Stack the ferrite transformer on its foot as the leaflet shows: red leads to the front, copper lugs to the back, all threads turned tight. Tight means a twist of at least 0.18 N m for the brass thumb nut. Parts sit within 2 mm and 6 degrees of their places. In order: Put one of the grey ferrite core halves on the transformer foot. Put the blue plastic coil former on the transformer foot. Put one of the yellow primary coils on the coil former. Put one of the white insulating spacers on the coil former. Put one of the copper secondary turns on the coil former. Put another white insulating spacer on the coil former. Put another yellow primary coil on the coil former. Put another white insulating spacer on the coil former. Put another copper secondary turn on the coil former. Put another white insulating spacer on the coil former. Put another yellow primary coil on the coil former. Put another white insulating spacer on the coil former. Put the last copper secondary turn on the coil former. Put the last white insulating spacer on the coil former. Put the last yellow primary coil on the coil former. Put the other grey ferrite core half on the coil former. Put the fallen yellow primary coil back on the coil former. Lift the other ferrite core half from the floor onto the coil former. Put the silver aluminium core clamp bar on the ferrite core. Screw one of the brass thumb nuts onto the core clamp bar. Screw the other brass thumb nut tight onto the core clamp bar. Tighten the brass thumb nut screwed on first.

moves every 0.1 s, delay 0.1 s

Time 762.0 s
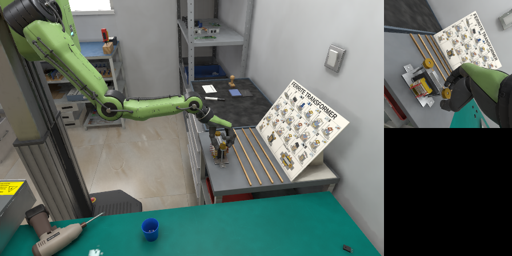C533 R524643440514594468592499538036t515521624i524572626m506572625r490540566e424594435

hold
Rt500504500i500494499m500497500
Rt500505500m500496500
Ri500494500m500496500
Rt500504500i500496500m500496500
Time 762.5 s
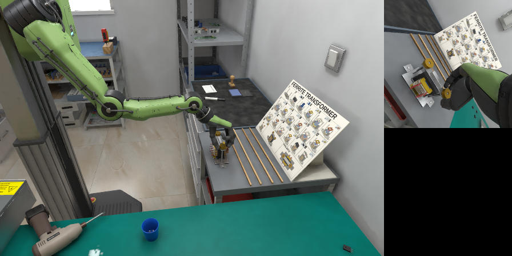C533 R524643440514594468593499538028t515525624i524567625m506569625r490540566e424594435

Rt500504500i500496500m500496500
Rt500504500i500495500m500496500
Rt500499500i500501500m500496500
Ri500501500m500496500
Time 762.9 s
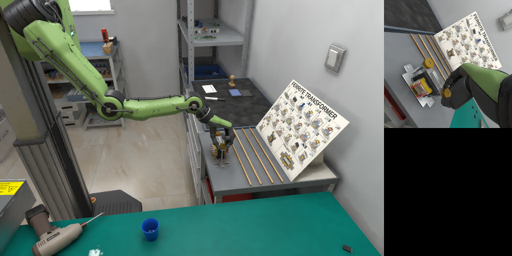C533 R524643440514594468593499538022t515527625i524564626m506563625r490540566e424594435

Rm500498501
Rt501514497i499492498m500495498r500500499
Rt502523493i498487497m499491496r500500497
Rt501518495i499490497m499493496
R500500501501501500500t502520493i498489496m500492496r500500497
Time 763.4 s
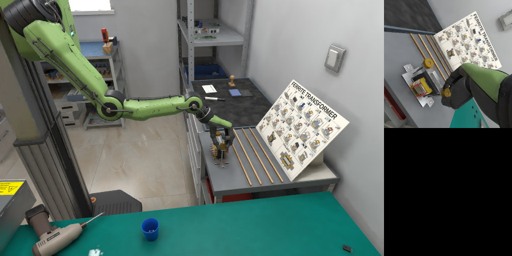C533 R524643440514594468593499538018t515530624i524563626m506562625r490541564e424594435

R501499500503504501500t503524491i498487495m500491495r500500497
R501499499506508501500t503526490i498487495m500490495
R501499499510513502500t503525491r500500497
R501498499512517502500t504525491
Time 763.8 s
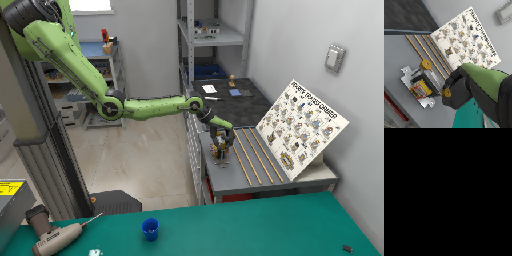C533 R524643440510596473596498529017t514530624i524562625m506561624r490541561e425594435

R501498498513519501500r500501497
R501499498514519501500t507529489i497486495m499488495r500501497
R501499497514520500500t509532486i497484494m499486494
R501499497514520500500t511535484i497483494m499485493r500501498
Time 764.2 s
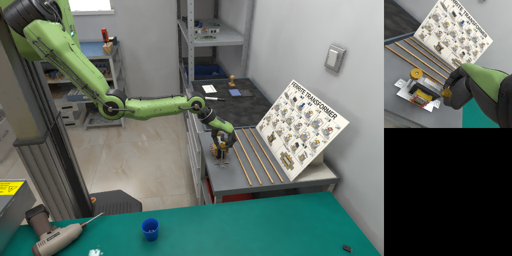C533 R524643440503600494600497498015t509531623i523560625m506562624r490542557e426593433

R500499497514520499500t513535484
R500499497513519499500t515535484m499484493r500501499
R499499497512517499500t517535484
R500499498510515499500
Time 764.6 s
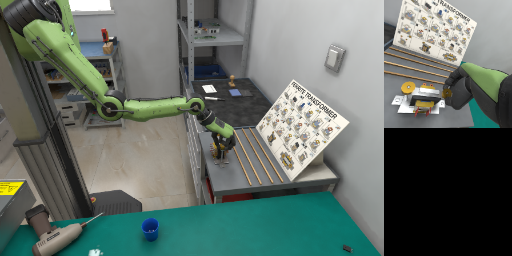C533 R524643439505599513595499470012t507533622i525560625m504560624r490543555e425593432

R500499499508512499500t518533485i496482492m501487494
R501499499506509499500
R501499500503505499500t519532484i495481491
hold
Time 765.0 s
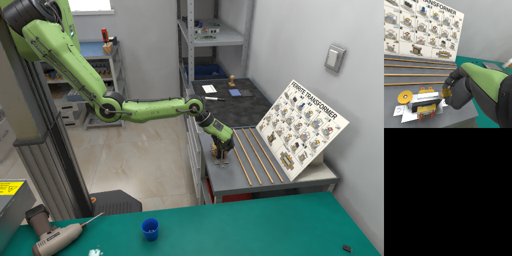C533 R524643439508597521591502458012t507533623i525561625m505560624r490543555e424594431

Rt520533484i496480491
hold
Rt515526490i497484494m500491496
Rt505509498i497495498m500497499
